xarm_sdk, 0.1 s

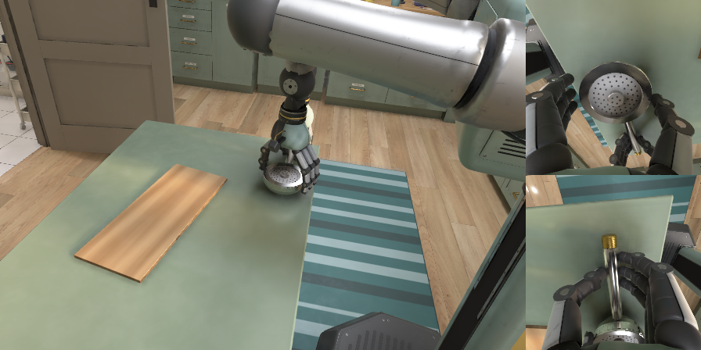R 469 -188 820, -1 0 -100, -98 -18 1, 16, tips 0 -18 144, 23 15 146, 0 15 146, -23 15 146. L 439 -33 845, 0 1 -100, 98 -21 0, 112, tips 0 66 145, 23 -64 147, 0 -64 147, -23 -64 146. Base. Camera 243 717 1364, 27 -78 -56, -93 -36 6
right.set_servo_cartesian([469.4, -188.1, 819.6, 179.7, 0.0, -79.6])
right.set_gripper_position(105)
right.move_thumb(0.0, -18.0, 144.3)
right.move_index(23.0, 15.0, 145.9)
right.move_middle(0.0, 15.2, 146.1)
right.move_ring(-23.0, 15.2, 146.0)
left.set_servo_cartesian([438.7, -32.9, 845.3, -179.9, -0.8, 77.8])
left.set_gripper_position(753)
left.move_thumb(0.0, 65.5, 145.0)
left.move_index(23.0, -64.0, 146.9)
left.move_middle(0.0, -63.8, 146.6)
left.move_ring(-23.0, -63.8, 146.4)
base.move(0.0, 0.0, 0.0)

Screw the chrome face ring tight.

right.set_servo_cartesian([469.3, -187.9, 820.0, 179.7, 0.0, -79.6])
right.set_gripper_position(6)
right.move_thumb(0.0, 8.2, 131.2)
right.move_index(23.0, -1.7, 138.8)
right.move_middle(0.0, 0.3, 139.9)
right.move_ring(-23.0, -0.1, 139.9)
left.set_servo_cartesian([438.4, -33.7, 845.4, -180.5, -1.1, 105.8])
left.move_thumb(0.0, 66.3, 145.4)
left.move_index(23.0, -64.5, 146.8)
left.move_middle(0.0, -64.4, 146.6)
left.move_ring(-23.0, -64.1, 146.3)
base.move(-0.3, 0.2, 0.0)
